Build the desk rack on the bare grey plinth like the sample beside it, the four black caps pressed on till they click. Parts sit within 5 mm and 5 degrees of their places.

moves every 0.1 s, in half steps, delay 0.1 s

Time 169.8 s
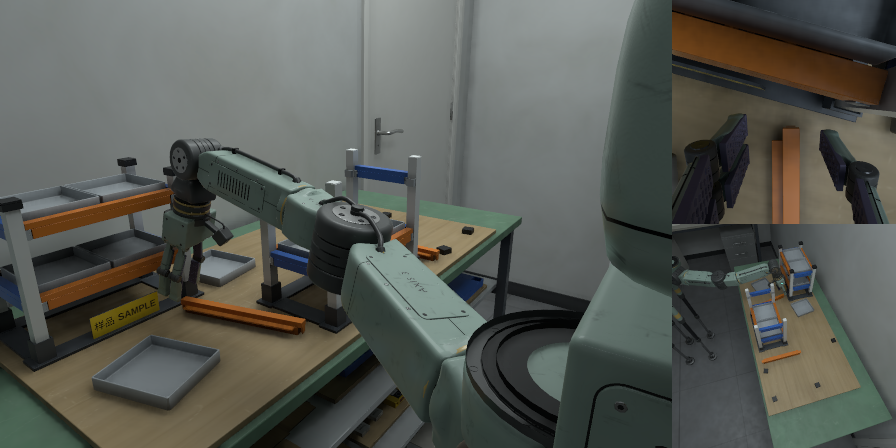C518 R427596458476597510537500593057e504554389

hold
hold
R516502495500500500483
R534502488
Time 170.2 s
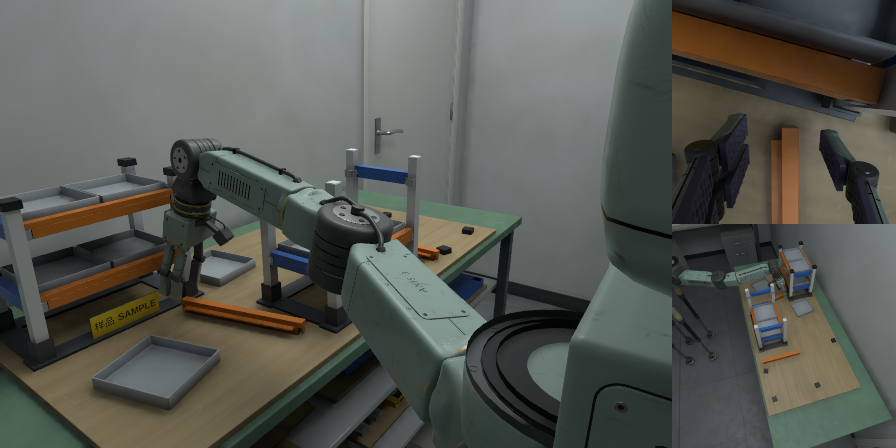C518 R427596458476597510537500593057e504554389

R552504481
R558508476500498500500
R561516476
R551522478
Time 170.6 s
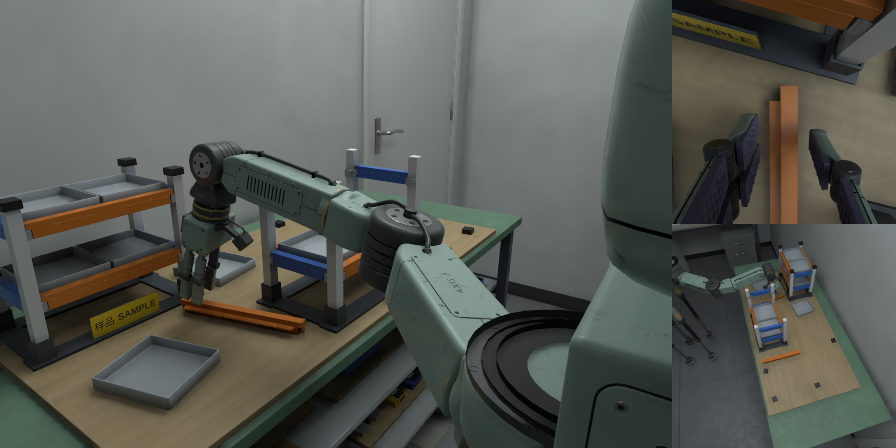C518 R439598454476596510537499593040e524557394

R535530486e552514504
R518536493
R505532496
R501528498
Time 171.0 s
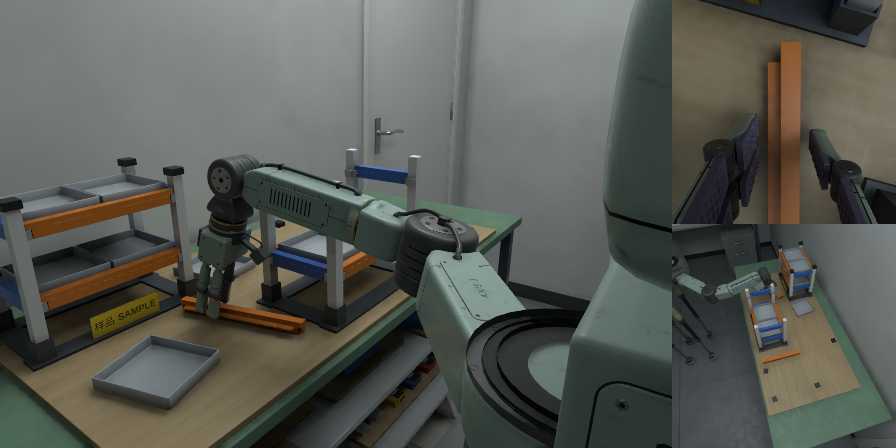C518 R444604452476597510537499593040e532560395

R500514500
hold
R500500500
R500500500500500500476
hold
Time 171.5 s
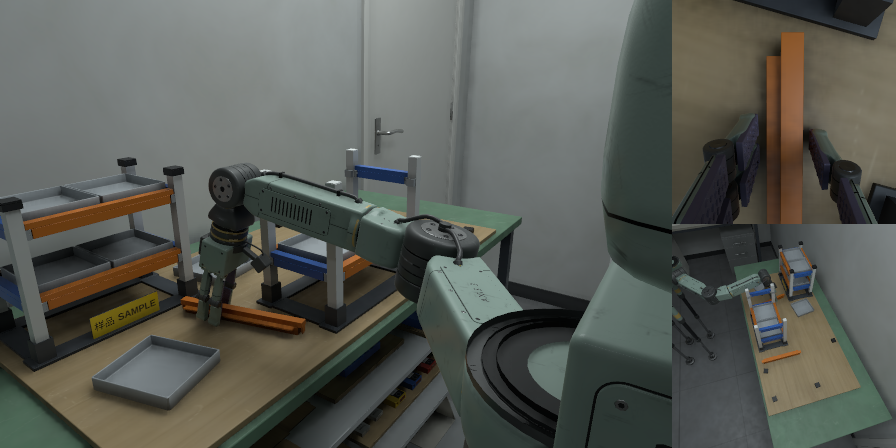C518 R444606452476597510537500593040e532562395

hold
hold
hold
hold
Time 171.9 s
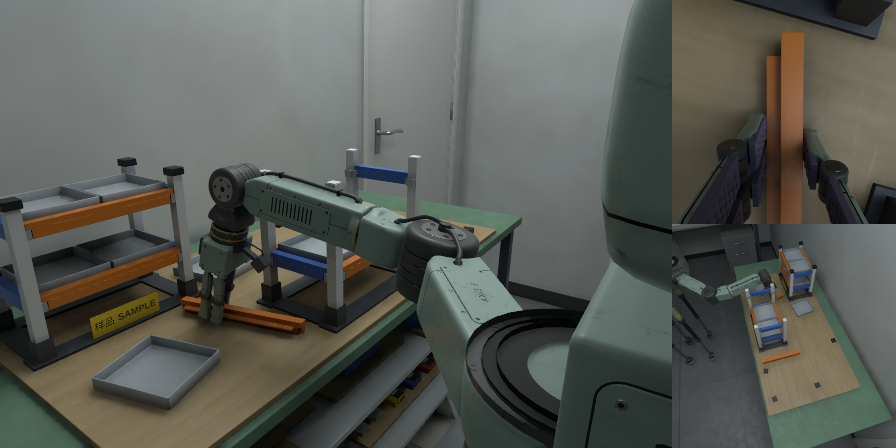C518 R444606452476597510537500593027e532562395

hold
hold
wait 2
R500478500
R498454499
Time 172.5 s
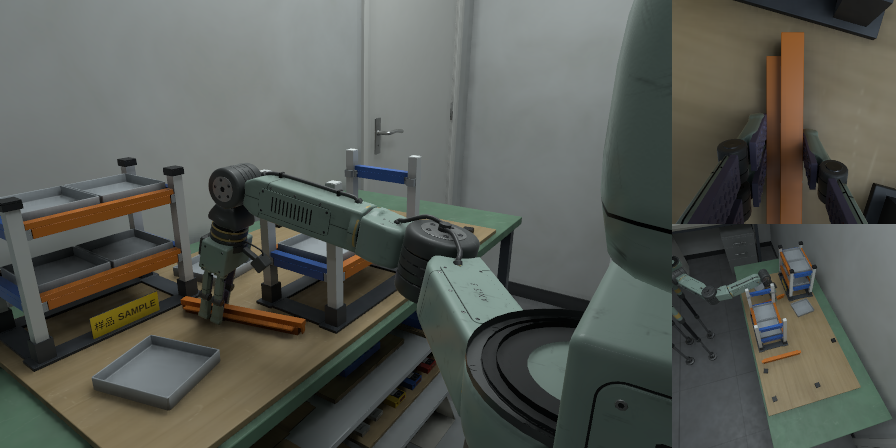C518 R444606452476597510537500593026e532561395

R499432492500494500500
R498424479498486499500e496460495
R495414464500476500500e502454494
R491408448500468500500e500454493
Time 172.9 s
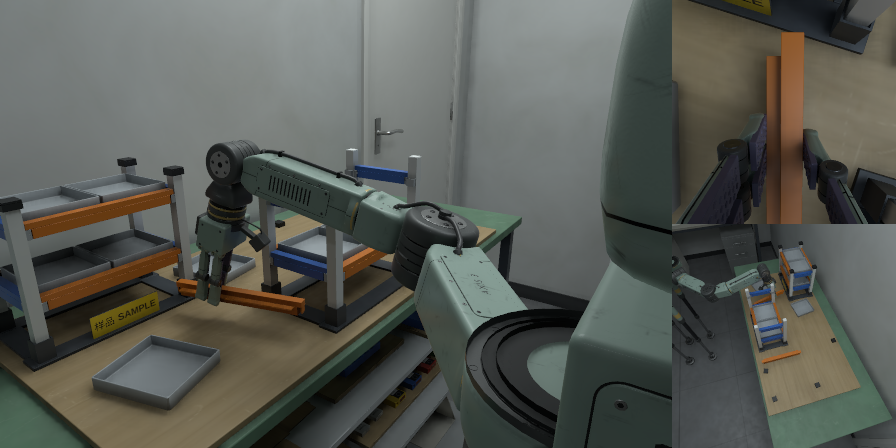C518 R444594450475597508532500595026e531556395

R490408437500464500500
R489412434498462499500
R489416434498460499500
R489414434498460499500e483458490
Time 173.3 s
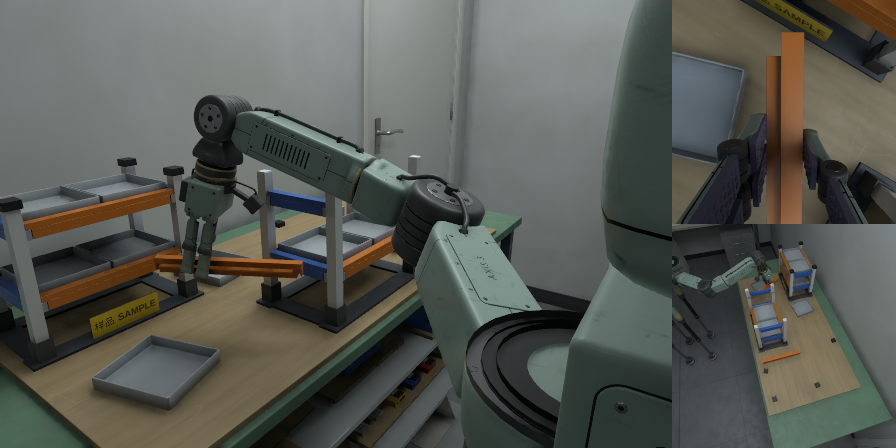C518 R441574437474597502505500600026e530546393

R488414433498460499500e480458487
R488414433500462500500e474456488
R484416431500462500500e471458486
R480418430500462500500e466458482
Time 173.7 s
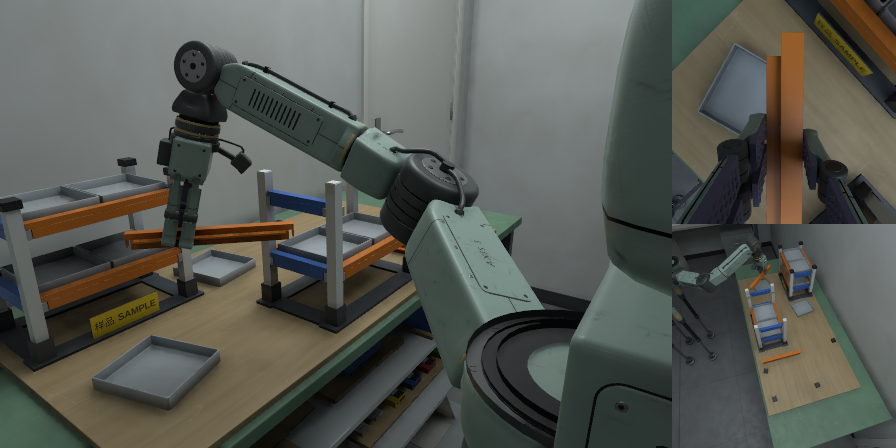C518 R439558425475597495481500598026e527539391

R475422426498462499500e458460479
R469428422498462499500e452462477
R461438418500462500500e448466476
R457446415500462500500e445470474
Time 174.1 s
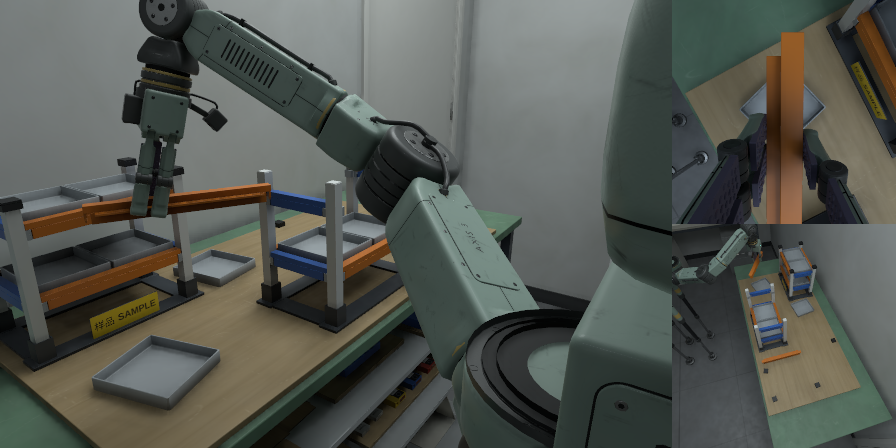C518 R435542409477597488455500589026e519531387

R456458419500464500500e443476472
R455468424500466500500e446480472
R463480440500474500500e460486477
R475490456500482500500e474490485
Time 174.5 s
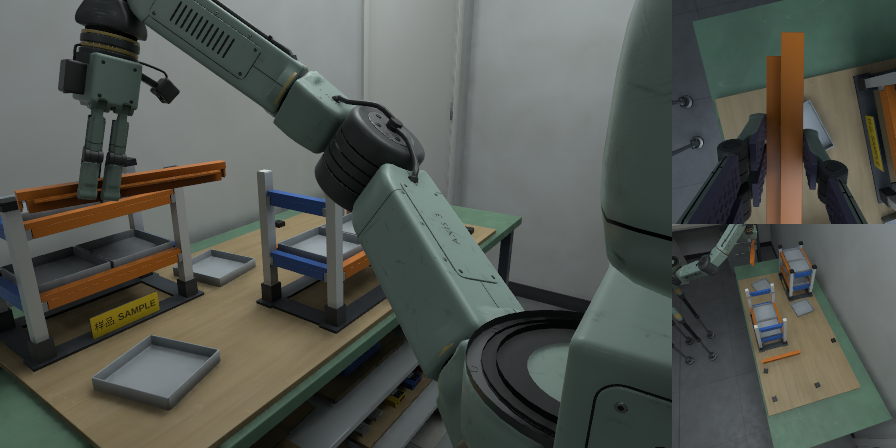C518 R426533392481597483433500574026e508525381

R488496479499490502500e486496495
Re496500499
hold
R500500500
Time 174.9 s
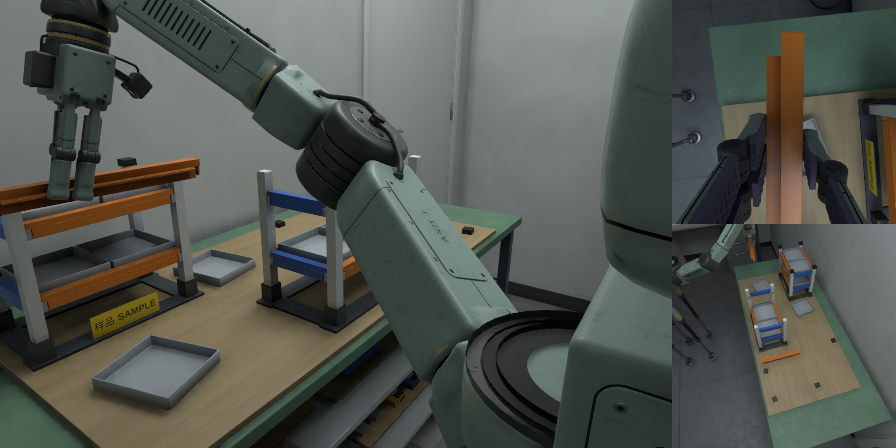C518 R422531387482597481427500568026e504524380

R500500500
B500498500
B500495500
B501491500
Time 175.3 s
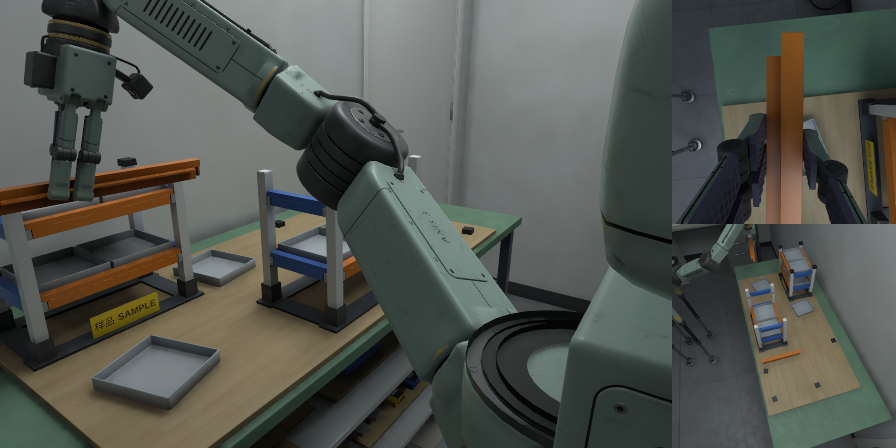C518 R422531387482597481427500568026e505524380

B502488500
B502484500
B502481500
B502477500
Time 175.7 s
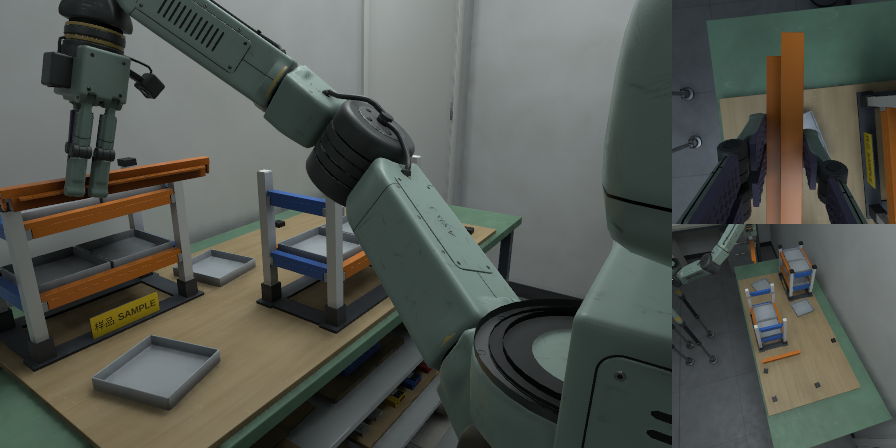C518 R425531392482597481427500568026e507524384

B502474500
B503471501
B503468501
B504466500
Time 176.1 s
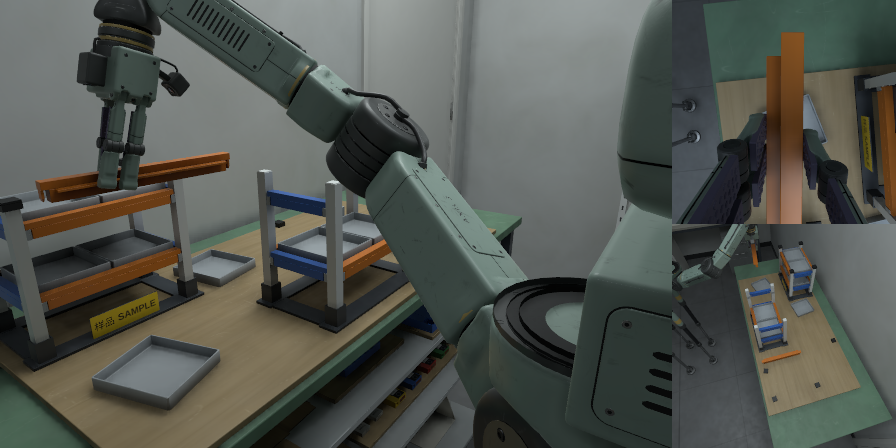C518 R431531401482597481427500568026e512524393

B503464500
B504461500
B504459501
B505457500
